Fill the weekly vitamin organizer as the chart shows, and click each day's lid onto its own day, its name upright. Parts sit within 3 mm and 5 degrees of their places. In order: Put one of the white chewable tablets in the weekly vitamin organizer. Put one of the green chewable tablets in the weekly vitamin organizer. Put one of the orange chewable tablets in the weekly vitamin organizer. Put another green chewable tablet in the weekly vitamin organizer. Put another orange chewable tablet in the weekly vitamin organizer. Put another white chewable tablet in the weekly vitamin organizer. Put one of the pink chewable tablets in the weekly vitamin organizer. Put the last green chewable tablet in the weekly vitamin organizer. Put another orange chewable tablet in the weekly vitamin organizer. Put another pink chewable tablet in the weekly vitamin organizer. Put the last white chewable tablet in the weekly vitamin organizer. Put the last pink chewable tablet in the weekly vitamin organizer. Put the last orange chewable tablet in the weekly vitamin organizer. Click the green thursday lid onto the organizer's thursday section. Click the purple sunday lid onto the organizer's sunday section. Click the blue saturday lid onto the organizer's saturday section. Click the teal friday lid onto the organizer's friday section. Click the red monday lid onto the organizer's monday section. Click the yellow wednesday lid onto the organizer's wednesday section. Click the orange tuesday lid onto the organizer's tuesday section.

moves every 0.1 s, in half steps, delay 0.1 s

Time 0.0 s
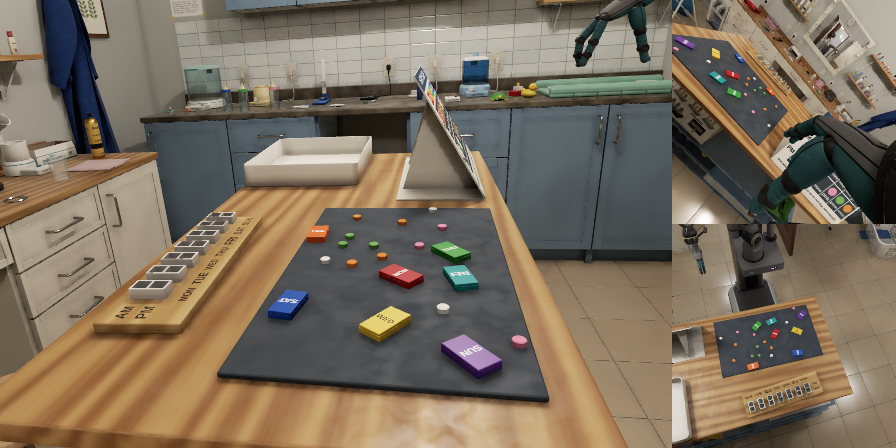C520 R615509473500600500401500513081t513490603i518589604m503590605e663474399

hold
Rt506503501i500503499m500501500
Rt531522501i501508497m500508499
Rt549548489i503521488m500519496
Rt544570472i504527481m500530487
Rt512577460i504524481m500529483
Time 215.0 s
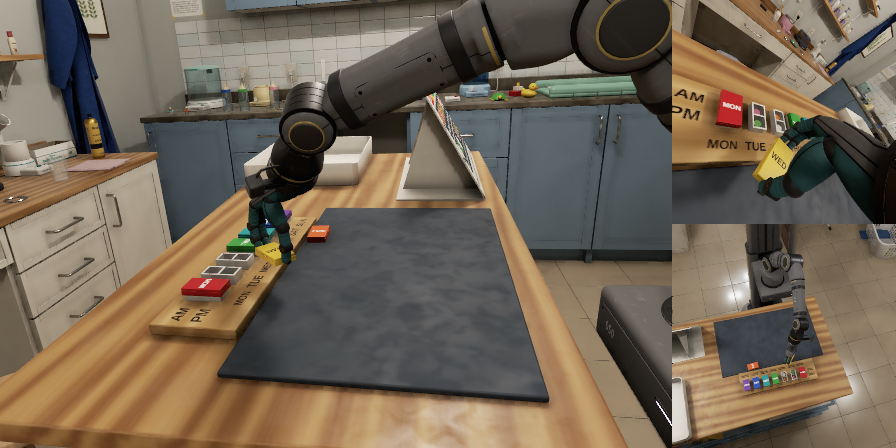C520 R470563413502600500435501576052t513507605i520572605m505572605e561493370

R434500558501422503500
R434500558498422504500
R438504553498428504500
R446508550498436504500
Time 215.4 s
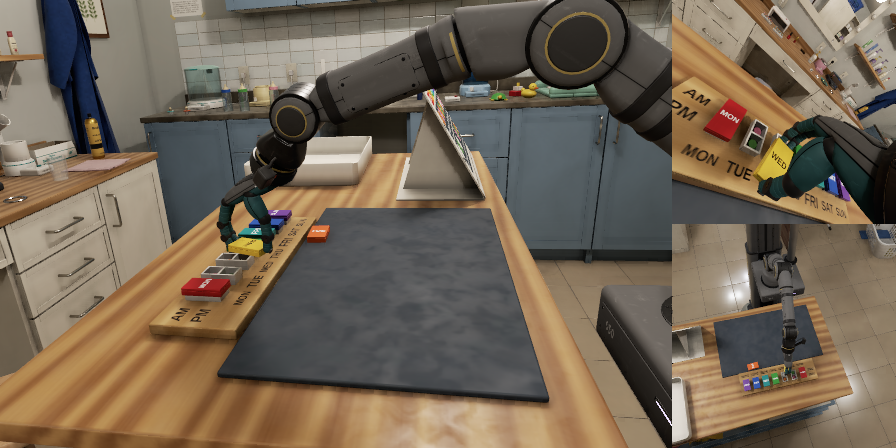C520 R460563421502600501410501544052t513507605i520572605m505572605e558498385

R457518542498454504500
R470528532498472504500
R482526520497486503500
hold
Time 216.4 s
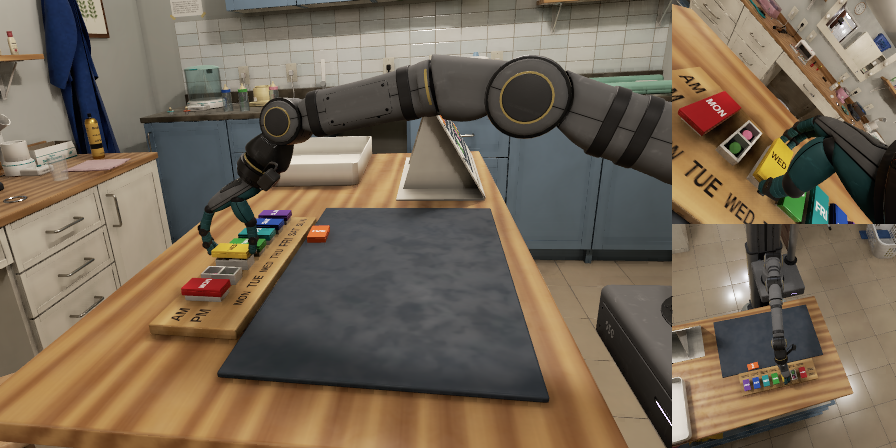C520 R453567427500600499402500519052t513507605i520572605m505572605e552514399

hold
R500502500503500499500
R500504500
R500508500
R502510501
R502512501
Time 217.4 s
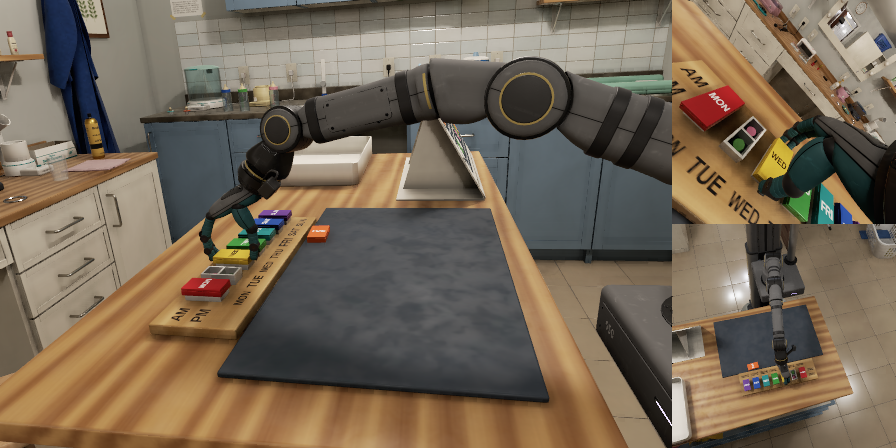C520 R453570427500600501402500519052t512507605i520571605m505572605e552514398

R500516500501500498500
R500516500
hold
R500506500
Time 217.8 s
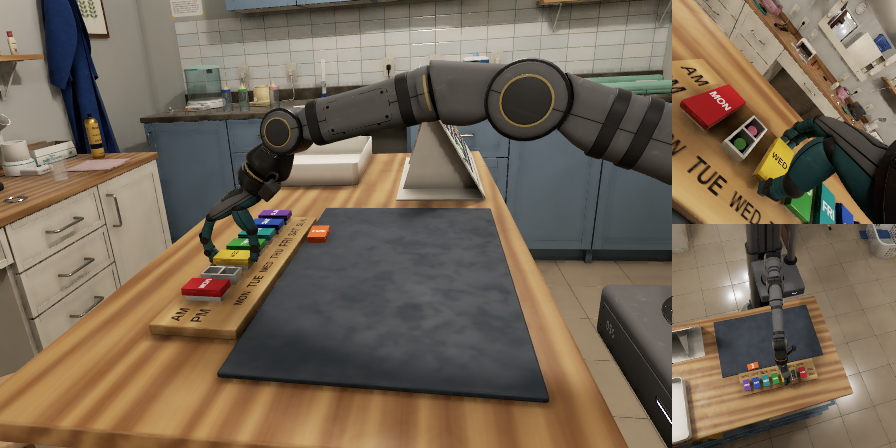C520 R453571427500600501402500519052t512506605i520571605m505571605e552514398

R502496501
R502494501
hold
hold
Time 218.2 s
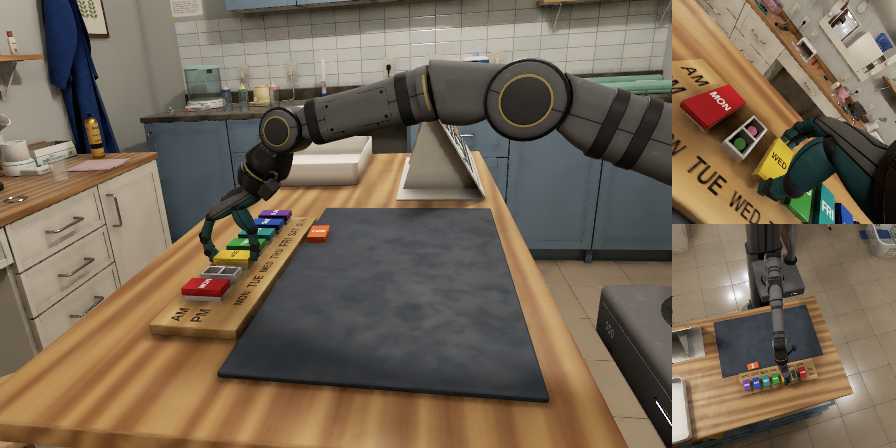C520 R453570427501600501402501519052t512507605i520571605m505571605e552514398

hold
Rt502522497i499489500m500489499
Rt500507500i500496500m500496500
Rt500499500i500501500m500501500
Rt500498500
Rt500498500i500502500m500501500
Rt500498500i500502500m500502500
Rt500496500i500504500m500505500
Rt500497500
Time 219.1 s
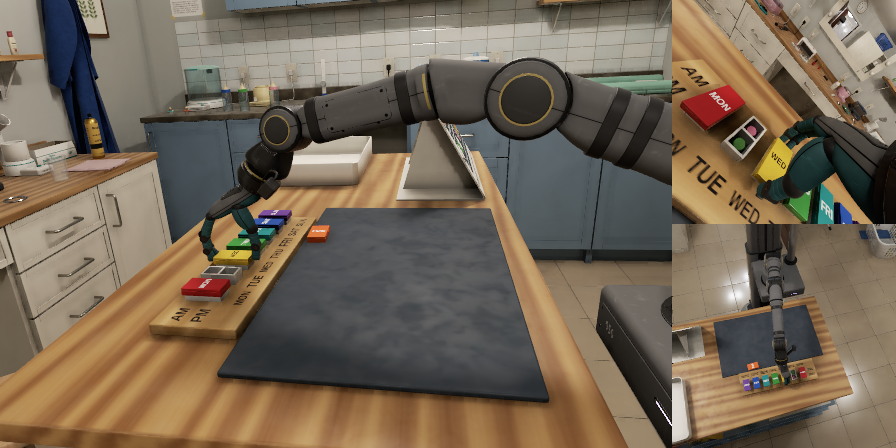C520 R453570427501600501402501519059t512503605i520575605m505575605e552514398

Rt500498500i500502500m500502500
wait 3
R505478504500504500500t500494500i500506500m500506500
R510460511500508500500
R522452523500526500500i500505500
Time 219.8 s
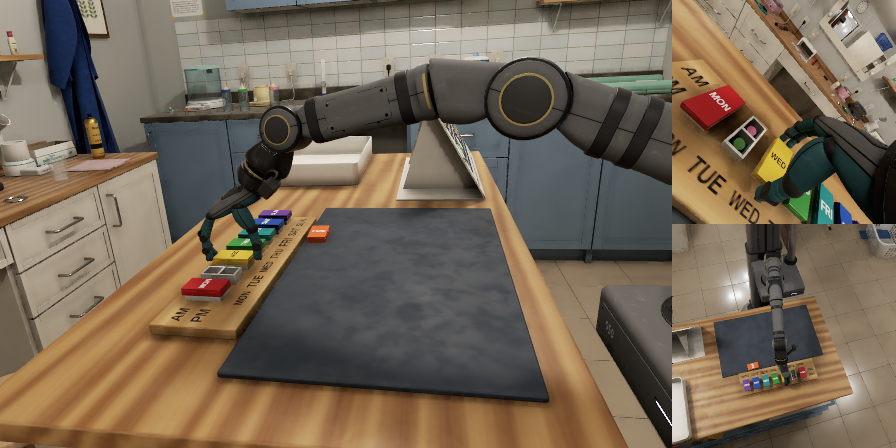C520 R453570427501600501402501520066t512500605i520578605m505578605e552514398

R535460538500546500500
R546472548499564502500
R554482556499574502500
R558490560499580502500
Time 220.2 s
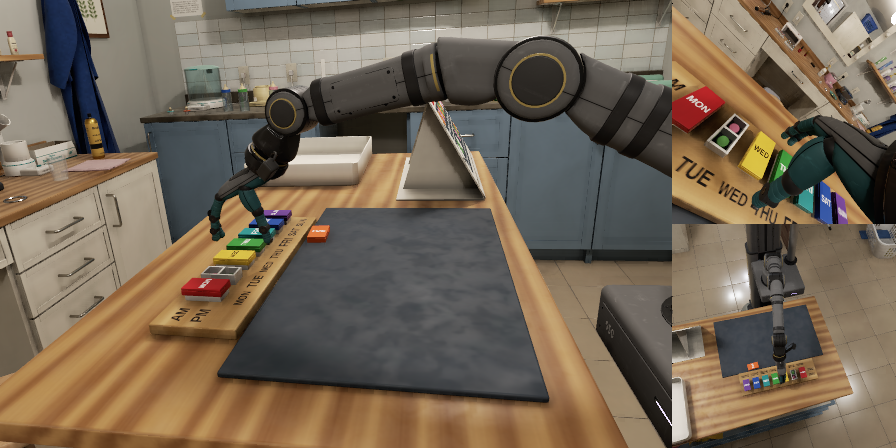C520 R457563432501600501407501538076t512495605i520583605m505583605e555507396

R559494563500582500500
R559496563500582500500
R558496560502582501500
R558498560502582501500
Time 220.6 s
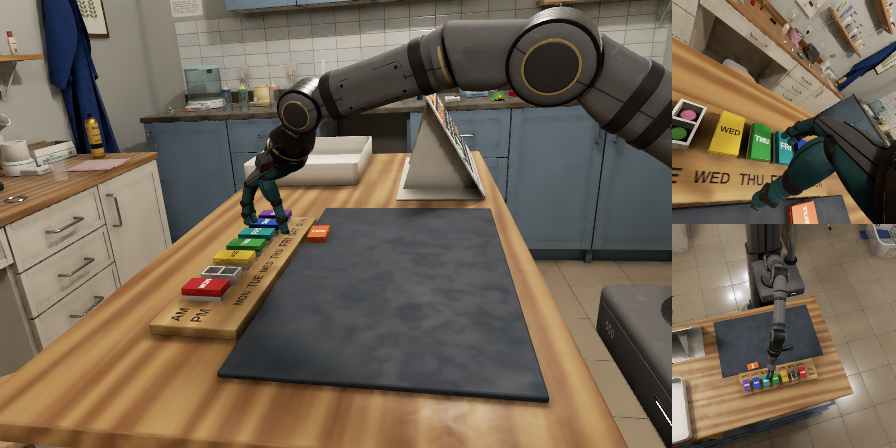C520 R466562441501600499431501572076t512495605i520583605m505583605e556503390

R556500559502582501500
R556502559500582500500
R556504559501580498500
R554512556501576498500
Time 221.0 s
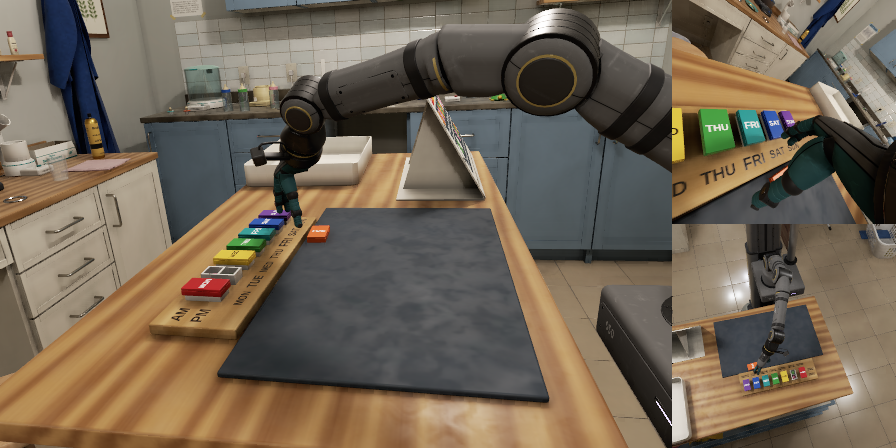C520 R475562450500600499468501595076t512495605i520583605m505583605e554505388

R550522549503568499500
R540534538502550501500
R529540529502532501500
R517534516
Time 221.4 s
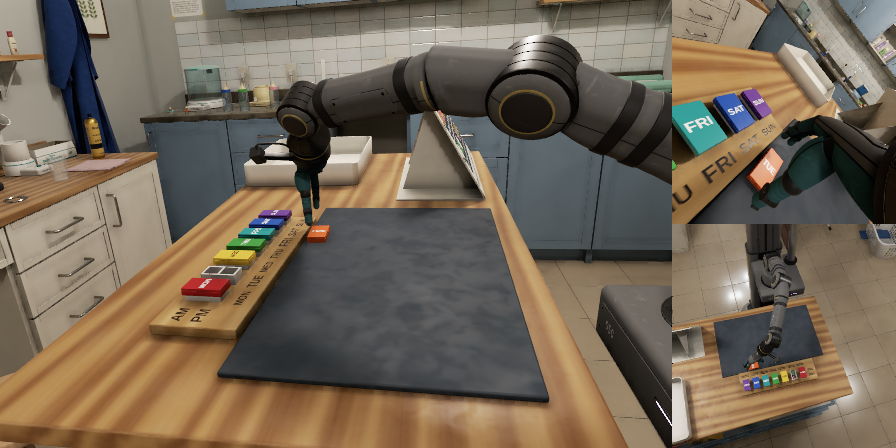C520 R483565458500600500504500600076t512495605i520583605m505583605e551511390

hold
hold
hold
hold
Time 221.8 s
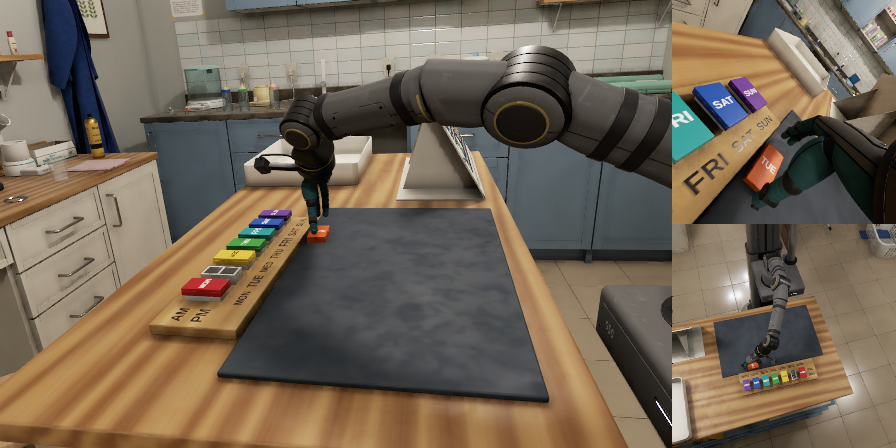C520 R485569460500600500511500599076t512495605i520583605m505583605e550513391

hold
R500510500t500505500i500495500m500495500
R498522499
R498528499i500495500m500495500
R498526499t500504500i500495500m500495500
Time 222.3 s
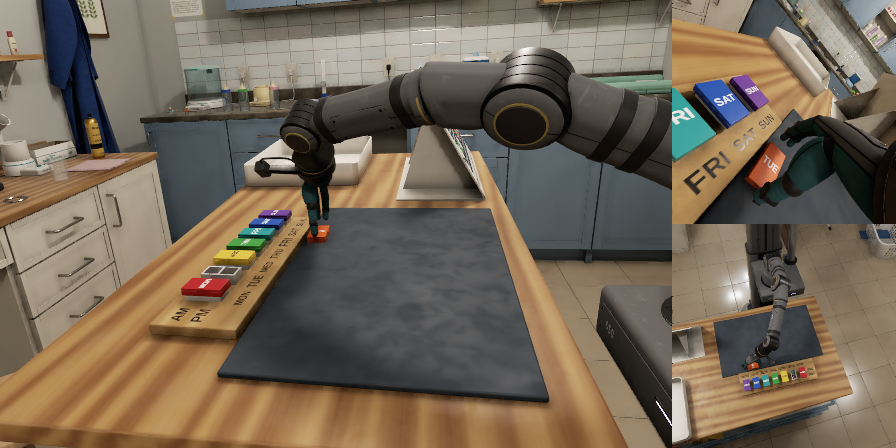C520 R484571460500600500511500599067t513499605i520579605m505579605e550514391

R500518500t500504500i500495500m500495500
Rt500504500i500495500m500495500
Rt500504500i500495500m500495500
Rt500504500i500495500m500495500
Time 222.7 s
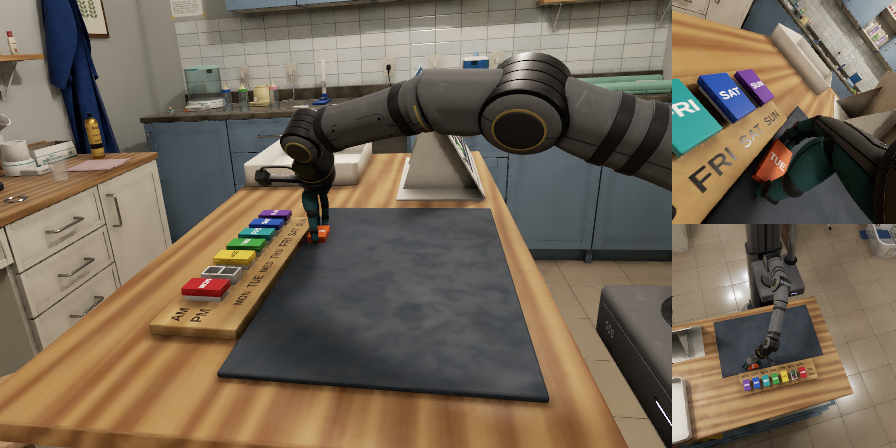C520 R484574460500600500511500599058t513503605i520573605m505574605e549515391

Rt500501500i500499500m500495500
Rt500504500i500498500m500498500
R500500500t501515500i499493500m500494499
Rt501526497i499488499m500490498
Rt502529496i499487499m500488497
Rt502529495i499485498m500486497
hold
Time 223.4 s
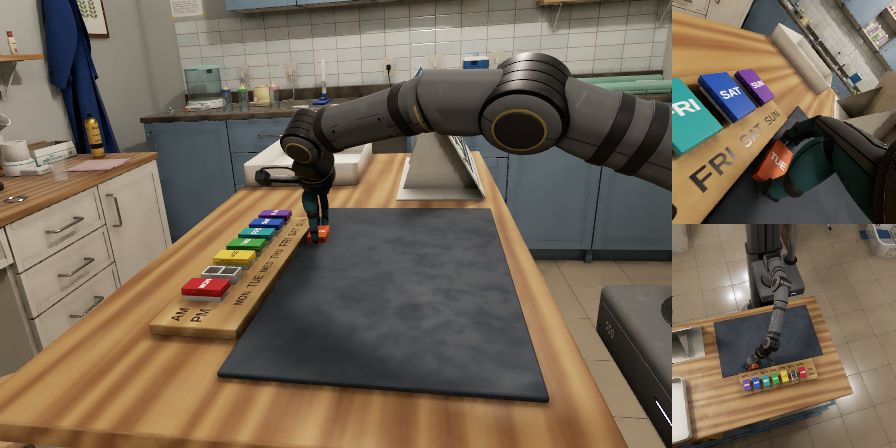C520 R484574460500600500511500599052t513506605i520571605m505571605e549515391

hold
R499474497
R493450490500498500500
R479434473500480500500
R463434452500458500500
R449450434498436499500
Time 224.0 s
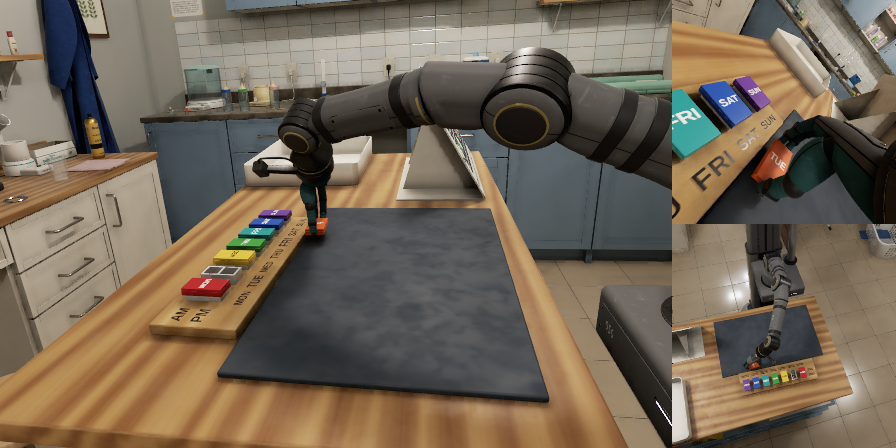C520 R483569459500600500509500600052t513506605i520571605m505571605e550513390

R443466423500426500500
R440482420500420500500
R438492419500418500500
R437496418500416500500
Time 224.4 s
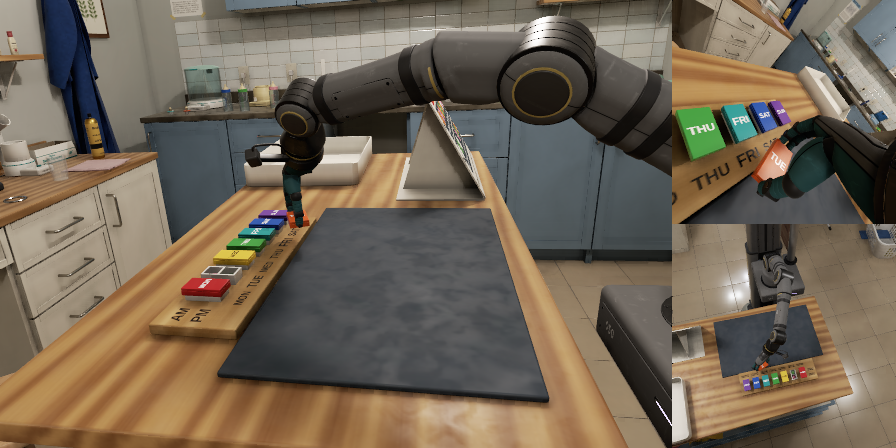C520 R475563448500600500474500597052t513506605i520571605m505571605e553505386

R437498418500418500500
R437498418500418500500
R437498418499418502500
R437498418499416502500
